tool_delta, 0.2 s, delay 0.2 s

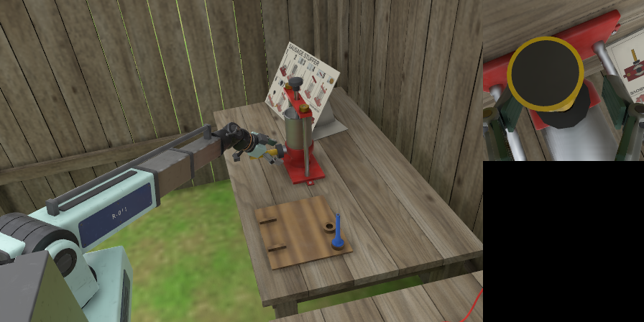R 18 870 1264, 66 64 38, -16 -37 91, 76. Base. Camera 936, -7 57 81, 99 13 0

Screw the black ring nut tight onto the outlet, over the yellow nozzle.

R500502463500500500500 B500500500
